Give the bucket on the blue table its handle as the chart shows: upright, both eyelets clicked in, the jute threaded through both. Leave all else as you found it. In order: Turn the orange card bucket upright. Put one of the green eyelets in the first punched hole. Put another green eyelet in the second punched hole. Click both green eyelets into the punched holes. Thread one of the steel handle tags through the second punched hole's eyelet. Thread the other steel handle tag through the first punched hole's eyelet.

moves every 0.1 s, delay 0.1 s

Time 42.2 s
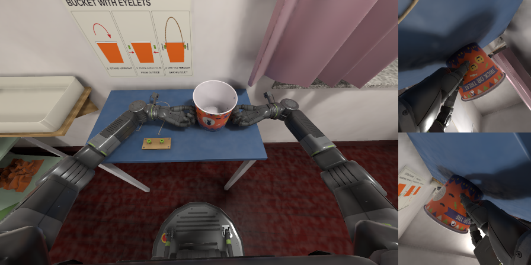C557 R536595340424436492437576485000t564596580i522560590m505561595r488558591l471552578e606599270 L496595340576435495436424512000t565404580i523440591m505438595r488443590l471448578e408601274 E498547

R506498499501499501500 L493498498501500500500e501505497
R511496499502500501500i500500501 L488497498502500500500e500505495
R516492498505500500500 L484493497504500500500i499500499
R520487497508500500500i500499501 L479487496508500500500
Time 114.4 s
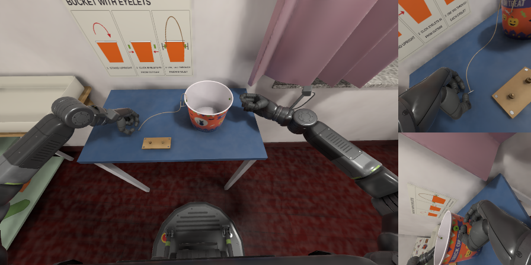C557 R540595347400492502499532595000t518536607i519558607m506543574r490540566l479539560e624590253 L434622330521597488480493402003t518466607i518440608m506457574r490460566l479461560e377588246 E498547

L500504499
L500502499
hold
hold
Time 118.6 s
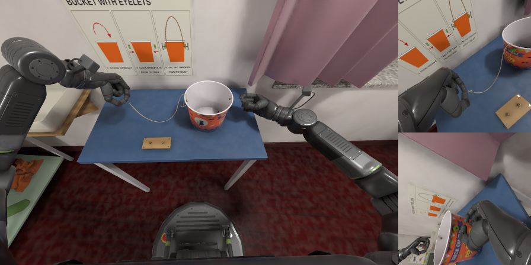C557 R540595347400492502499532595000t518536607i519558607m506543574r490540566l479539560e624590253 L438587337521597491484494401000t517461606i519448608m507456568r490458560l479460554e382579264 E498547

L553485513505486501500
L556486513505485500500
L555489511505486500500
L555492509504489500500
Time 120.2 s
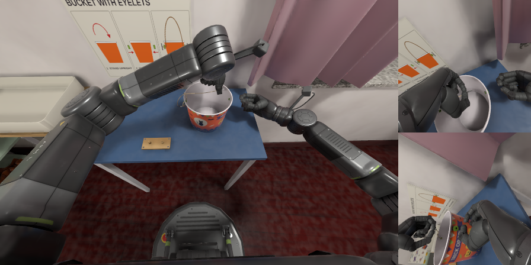C557 R540595347400492502499532595000t518536607i519558607m506543574r490540566l479539560e623590253 L519583346520598506514503401000t517461606i519448608m507456568r490458560l479460554e440564303 E498547

L501506499
hold
hold
hold
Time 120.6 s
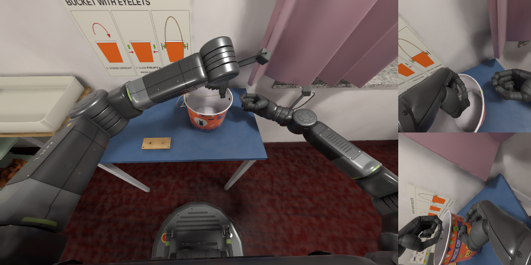C557 R540595346400492501499532595000t518536607i519558607m506543574r490540566l479539560e624590252 L522586346521598506514503401000t517461606i519448608m507456568r490458560l479460554e441566302 E498547

hold
hold
L498498499
hold
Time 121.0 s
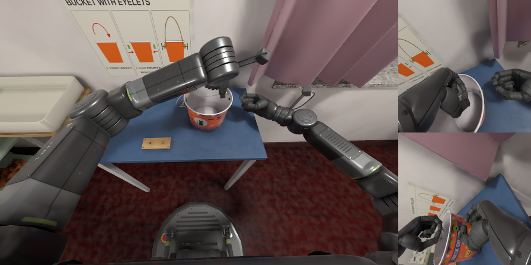C557 R540595346400492502499532595000t518536607i519558607m506543574r490540566l479539560e624590252 L522586346521598506514503401000t517461606i519448608m507456568r490458560l479460554e441566302 E498547

hold
hold
hold
hold
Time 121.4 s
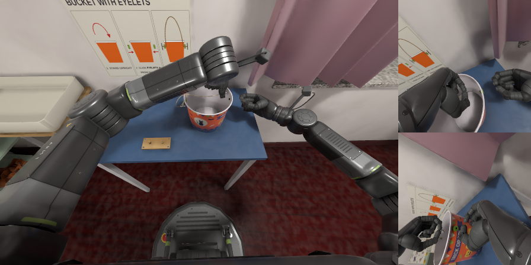C557 R540595346400492502499532595000t518536607i519558607m506543574r490540566l479539560e624590252 L521586346521598506514503401000t517461606i519448608m507456568r490458560l479460554e441566302 E498547

hold
L499504499
L500509500500499500500
L501515500
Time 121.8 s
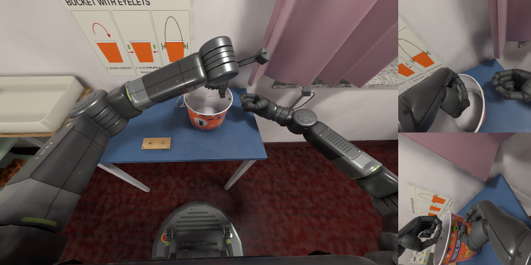C557 R540595346400492502499532595000t518536607i519558607m506543574r490540566l479539560e624590252 L521587346521598506514503401000t517461606i519448608m507456568r490458560l479460554e441566302 E498547

L502517500
L502514499
L502508499
hold
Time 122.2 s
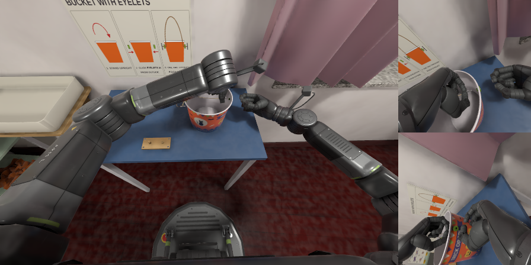C557 R540595346400492502499532595000t518536607i519558607m506543574r490540566l479539560e624590252 L522593346520598506515503401000t517461606i519448608m507456568r490458560l479460554e441570302 E498547

hold
hold
R495498499500501500500 L500499500
R492497498 L502499500
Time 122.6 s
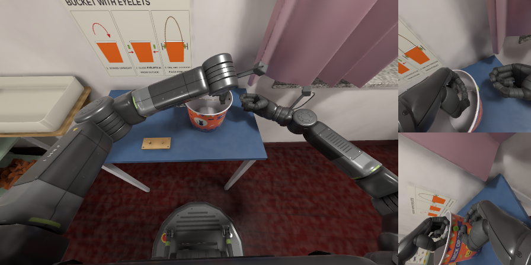C557 R540595347400492502499532595000t518536607i519558607m506543574r490540566l479539560e624590252 L523594346520598506515503401000t517461606i519448608m507456568r490458560l479460554e442570301 E498547

R489497497501501500500 L503499499
R489497497500502500500 L503499499
R490498498 L504499499
R492497499 L504499499
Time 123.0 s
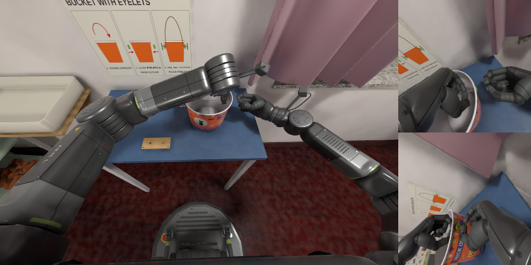C557 R536595346400491504501532595000t518536607i519558607m506543574r490540566l479539560e623589253 L524594346520598506515503401000t517461606i519448608m507456568r490458560l479460554e443570301 E498547

R494499499 L503499499
L502499499
R497499499
R498498499
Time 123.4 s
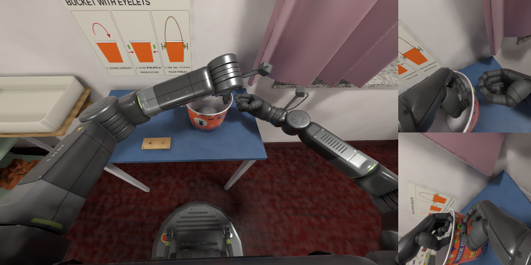C557 R535595346400491504501532595000t518536607i519558607m506543574r490540566l479539560e623589254 L526594346520598506515503401000t517461606i519448608m507456568r490458560l479460554e444570302 E498547

hold
hold
hold
hold
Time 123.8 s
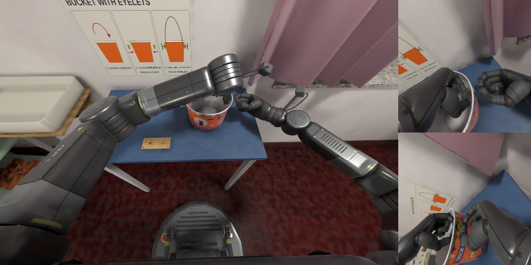C557 R534594346400491504501532595000t518536607i519558607m506543574r490540566l479539560e623589254 L526594346520598506515503401000t517461606i519448608m507456568r490458560l479460554e445570302 E498547

R498498499 L500499500
R496498499 L502499500
R494498499 L504499499
R493498499 L505499499
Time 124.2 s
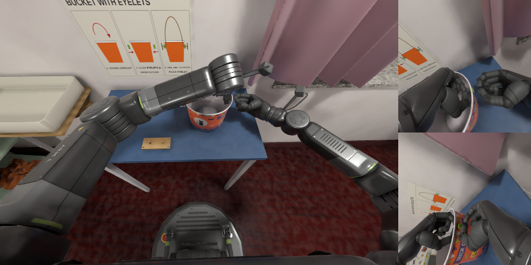C557 R534594346400491504501532595000t518536607i519558607m506543574r490540566l479539560e623588255 L526594346520598506515503401000t517461606i519448608m507456568r490458560l479460554e445570302 E498547

R493498499 L504499499
R494499498 L503499499
hold
hold
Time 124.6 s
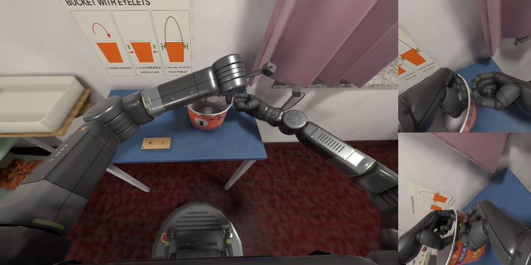C557 R531594346400491504501532595000t518536607i519558607m506543574r490540566l479539560e623588256 L528594346520598506515503401000t517461606i519448608m507456568r490458560l479460554e447570302 E498547

hold
Lt501498499
hold
R498498500
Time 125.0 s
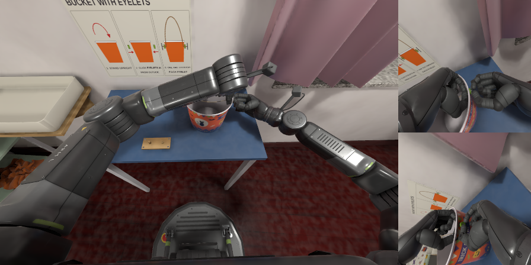C557 R531594346400491504501532595000t518536607i519558607m506543574r490540566l479539560e623588256 L528594346520598506515503401000t517461606i519448608m507456568r490458560l479460554e447570302 E498547

Rt499500500 Lt500498499
hold
R499499499
hold
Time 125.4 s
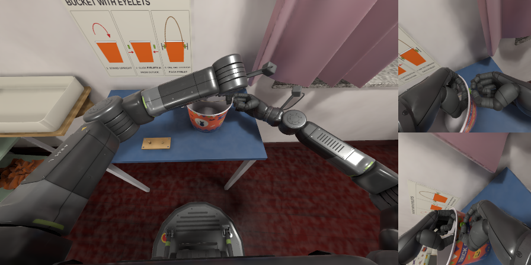C557 R531594346400491504501532595000t517537606i519558607m506543574r490540566l479539560e623588256 L528594346520598506515503401000t517461606i519448608m507456568r490458560l479460554e447570302 E498547

hold
hold
hold
hold
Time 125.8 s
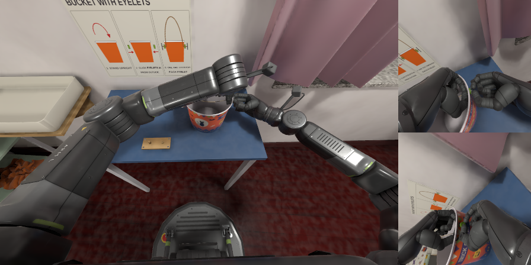C557 R531594346400491504501532595000t517537606i519558607m506543574r490540566l479539560e623588256 L528594346520598506515503401000t517461606i519448608m507456568r490458560l479460554e447570302 E498547

Rt500504500i500496501
hold
Ri500495500
Rt500504500i500496499
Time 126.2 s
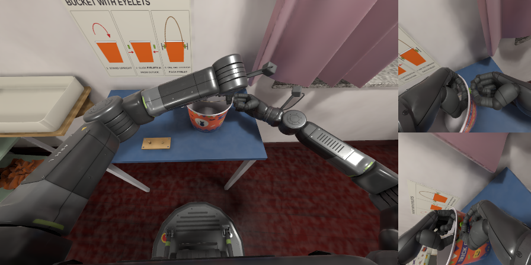C557 R531594346400491504501532595000t517540606i519555608m506543574r490540566l479539560e623588256 L528594346520598506515503401000t517461606i519448608m507456568r490458560l479460554e447570302 E498547

Rt500499499i500499499
Rt501502498i501497498m500500499r500500499l500500499
Rt501502498i501497498m500500497r500500497l500500497
Rt501504498i501496498l501500497
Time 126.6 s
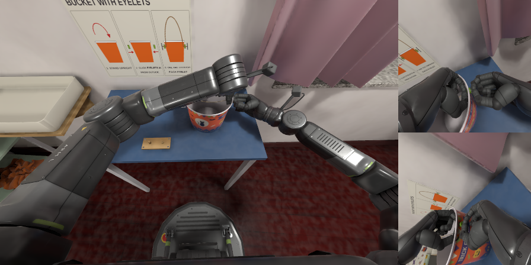C557 R531594346400491504501532595000t517540606i519553607m506543573r490540565l478539559e623588256 L528594346520598506515503401000t517461606i519448608m507456568r490458560l479460554e447570302 E498547

Ri501495498m500500497r500500497
Rt501505497m500500497r500500497l501501498
Rt501506497i501494497m500500497l501501498 Lt500499500i500501500
Rm500500497r500500497l500500498 Lt500501500i500499500
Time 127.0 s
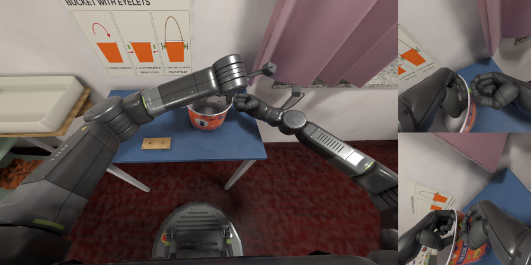C557 R531594346400491504501532595000t518540606i520553608m506543569r490540561l479540556e623588256 L528594346520598506515503401000t517461606i519448608m507456568r490458560l479460554e447570302 E498547

Rm500500497r500500497l500500498 Lt500502500i500498500
Lt500505500i499493500m500500502r500500502l500500502
Rm500500497r500501498l500501498 Lt500503500i499494500m500501503
Lt500503500m500501503
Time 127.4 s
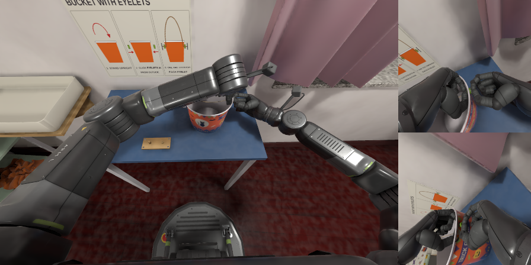C557 R531594346400491504501532595000t518540606i520552608m506543566r491540558l479540553e623588256 L528594346520598506515503401000t517463606i519444608m507456569r490458561l479460555e447570302 E498547

Lt501502500m500500502r500501502l500501501
Rm500501498r499501499l500501499
R500499499
R501499499 L499498499l501500501
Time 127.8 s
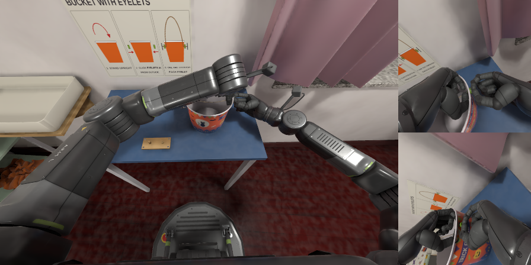C557 R531594346400491504501532595000t518540606i520552608m507544563r490541557l478541552e623588256 L528594346520598506515503401001t517465606i518441608m507457571r490459563l478461557e447570302 E498547

R504499499m500501500r500501499 L497498499
R506499500 L496498499
R509500500 L495498499t500499500m500500501r500500501
R510500499 L494497499m500500502l500500501
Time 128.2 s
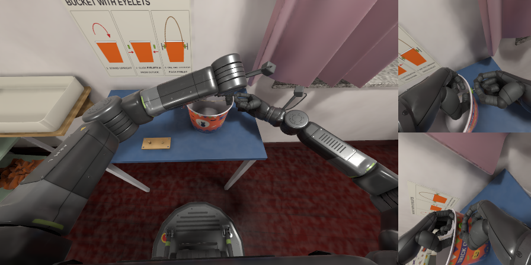C557 R534594346400491504501532595000t518540606i520552608m506545563r490542556l478541551e623588255 L527594346520598506515503401002t518466606i518441608m507456571r490459564l479460558e446570302 E498547

R511500499501500499500 L493496499r500500502
R511500500 L493495499l500500501
R513499501501500496500e506491498 L494493499m499500501l500500501e495494501
R513500500500500493500 L494491499
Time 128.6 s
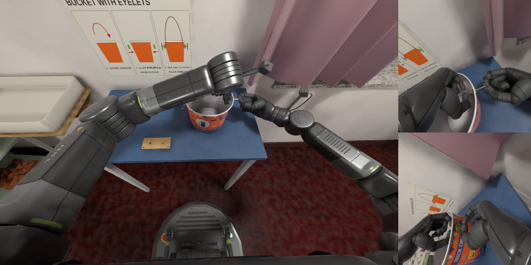C557 R538595346400492504501531595000t518540606i520552608m506545563r490542556l478541551e624589253 L525593346520598506515503401001t518465606i518441608m507457573r490459566l479461559e445570302 E498547

R512501500500500489500 L493488499
R507505499501500486500 L493486498
R503507499501500483500 L494485499
R500509499501500482500 L496486499
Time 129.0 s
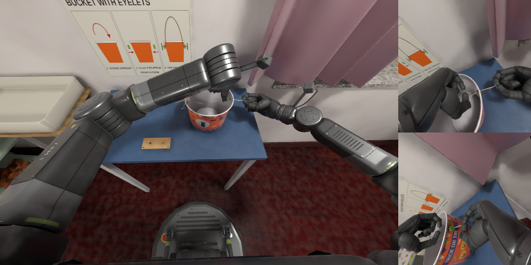C557 R542597347400508504506530595000t518540606i520552608m506545563r490542556l478541551e628581253 L523589346521598506515503401001t518465606i518441608m506457574r490459566l478461559e443567302 E498547

R500508499501500485500 L497488499
R499505499501500490500 L498491499
R499502499500500495500
hold
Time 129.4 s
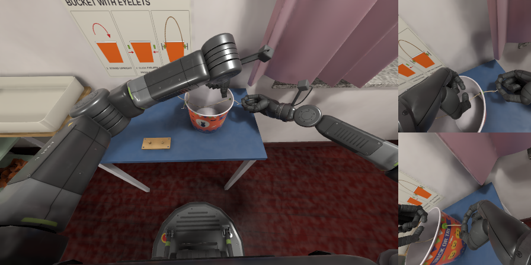C557 R543601346403525504511527596000t518540606i520552608m506545563r490542556l478541551e630572256 L522585346520598506515503401001t518465606i518441608m506457574r490459566l478461559e442565303 E498547

hold
hold
hold
hold
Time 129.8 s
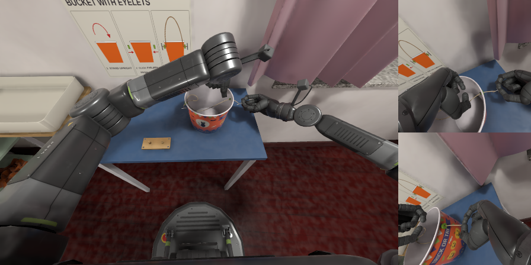C557 R543601346404526504511528595000t518540606i520552608m506545563r490542556l478541551e630572257 L522585346520598506515503401001t518465606i518441608m506457574r490459566l478461559e442565303 E498547

hold
hold
hold
hold
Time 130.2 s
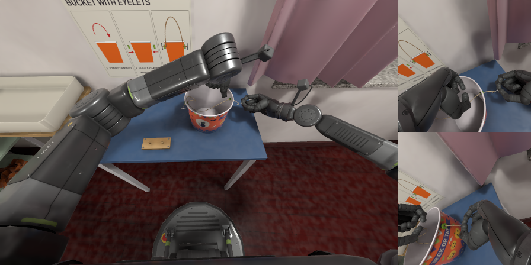C557 R543601346404526504511528595000t518540606i520552608m506545563r490542556l478541551e630572257 L522585346520598506515503401001t518465606i518441608m506457574r490459566l478461559e442565303 E498547

hold
hold
hold
hold
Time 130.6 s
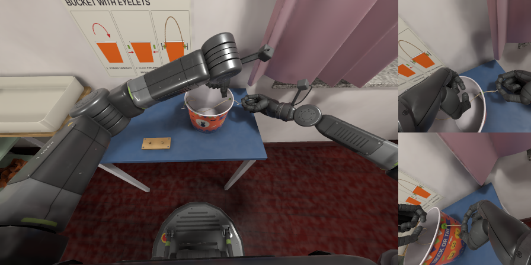C557 R543601346404526504511528595000t518540606i520552608m506545563r490542556l478541551e630572257 L522585346520598506515503401001t518465606i518441608m506457574r490459566l478461559e442565303 E498547

hold
hold
hold
hold
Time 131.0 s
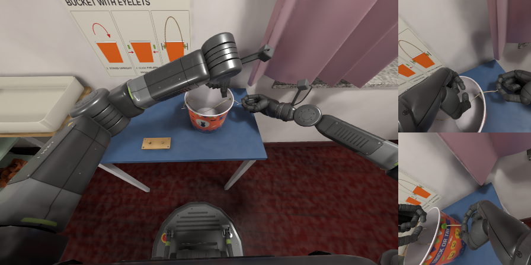C557 R543601346404526504511528595000t518540606i520552608m506545563r490542556l478541551e630572257 L522585346520598506515503401001t518465606i518441608m506457574r490459566l478461559e442565303 E498547

Rt501504498i500496498
Rt500501500i500499500
Rt500499500i500501500
Rt500498500i500502500
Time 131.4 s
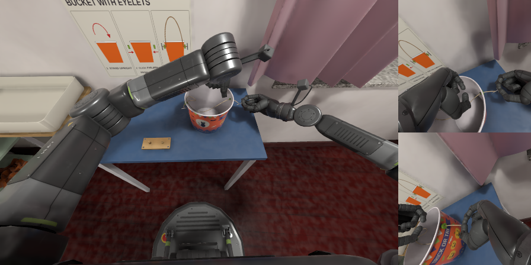C557 R543601346404526504511528595000t518540606i520552608m506545563r490542556l478541551e630572257 L522585346520598506515503401001t518465606i518441608m506457574r490459566l478461559e442565303 E498547

Rt500493502i499508500m500499505r500498503l500499503
Rt500488500i498512500m500498507r500498506
Rt500488501i498512500m500498507r500500505
Ri498508500m500500506r500500503l501498503
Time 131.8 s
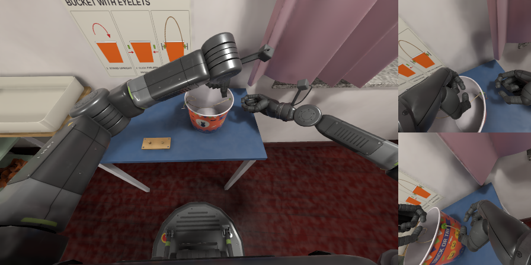C557 R543601346404526504511528595007t517531607i519562608m506543568r490540560l478540554e630572257 L522585346520598506515503401001t518465606i518441608m506457574r490459566l478461559e442565303 E498547

Rt500497500m500500504r500500502l501498503
Rm500500503r500500502l501499503
R500499499r500500502 L498496499
R503498499r500500502l500500502 L497490499
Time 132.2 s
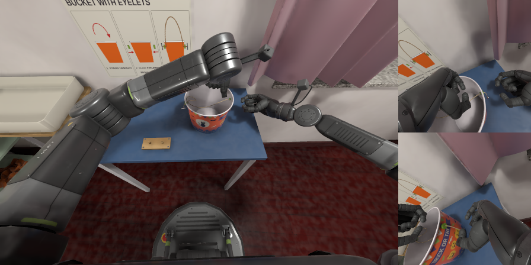C557 R543601346404526504511528595014t518526607i517568608m506543574r490541563l479539557e630572257 L522585346520598506515503401001t518465606i518441608m506457574r490459566l478461559e442565303 E498547

R509498499r500500502 L494482498e496487502
R515496499501499499500 L490472497e490473503
R518494497502499499500l500500501 L483467494500501499500e479464502
R518489494505498499500 L473468490500502497500e468470499
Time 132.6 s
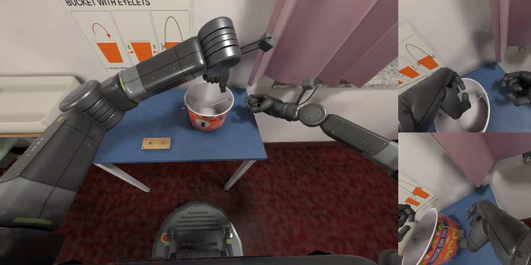C557 R547601346404527504511527596014t517526607i517568608m506543574r490541566l479539559e630572255 L520577345521598506515503401001t518465606i518441608m506457574r490459566l478461559e441560303 E498547

R516486490507496498500 L463474485499503496500e460485495
R513482487508495497500 L455480482499504496500e454498491
R511479486509495497500 L451482480499505496500
R511479485510495497500 L449485479499505495500
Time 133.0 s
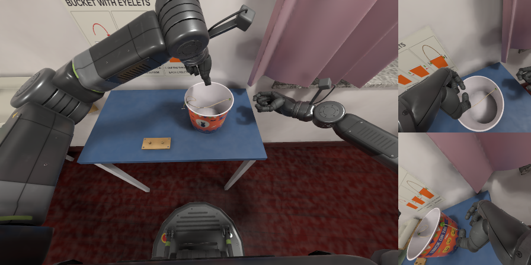C557 R554596343404529502507518598014t517526607i517568608m506543574r490541566l479539559e633571249 L505568340526597505511503401001t518465606i518441608m506457574r490459566l478461559e426553302 E498547

R511480485510494497500 L450485479498505495500
R511481485509494497500 L452486480498504496500
R510483487508495498500 L458486482499504496500
R507487491506497499500 L468490487499503497500
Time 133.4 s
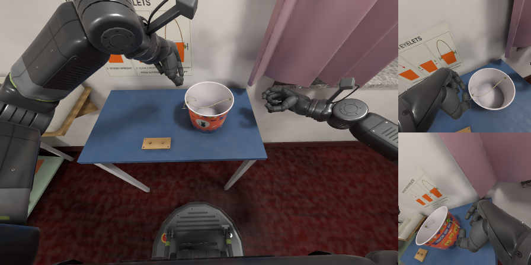C557 R559588337406533499500505600014t517526607i517568608m506543574r490541566l479539559e636567243 L487562332532595502505501400001t518465606i518441608m506457574r490459566l478461559e406555294 E498547

R504492494504498499500 L480494492499502498500
L490497496
R500498498
hold
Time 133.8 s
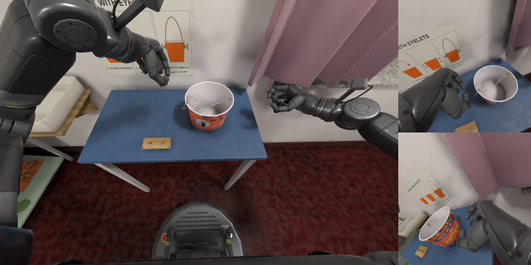C557 R561586335406534498498500600014t517526607i517568608m506543574r490541566l479539559e637565240 L480560329534594501503500400001t518465606i518441608m506457574r490459566l478461559e398556289 E498547

hold
hold
hold
hold
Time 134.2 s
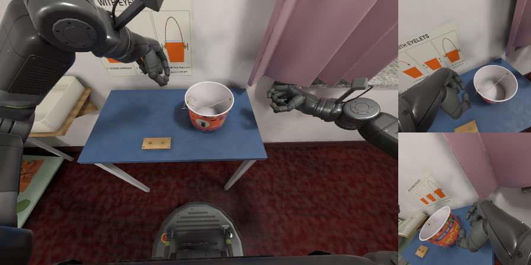C557 R560586335406534498498500600014t517526607i517568608m506543574r490541566l479539559e637564240 L480560329534594501503500400001t518465606i518441608m506457574r490459566l478461559e398556289 E498547

hold
hold
hold
hold
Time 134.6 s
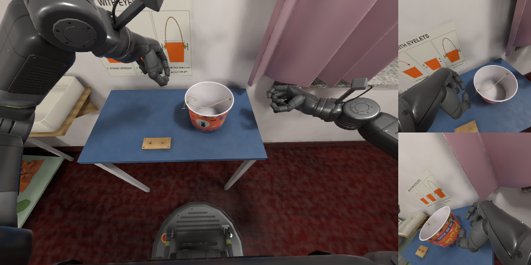C557 R560586335406534498498500600014t517526607i517568608m506543574r490541566l479539559e637564240 L480560329534594501503500400001t518465606i518441608m506457574r490459566l478461559e398556289 E498547

done
